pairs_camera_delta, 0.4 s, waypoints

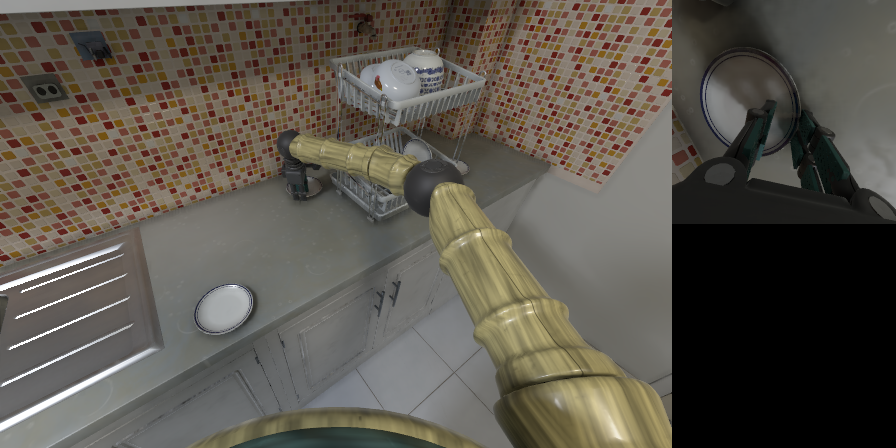R -133 -120 1047, 3 55 84, -9 84 -54, 31. Base. Camera 1495, 0 -74 -67

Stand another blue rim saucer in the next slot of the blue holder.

position x=+0 y=-2 z=+6 rotation rx=-0.2 ry=+0.2 rz=+0.4 grip=-31 | base forward=+0 left=+0 turn_left=+0.0
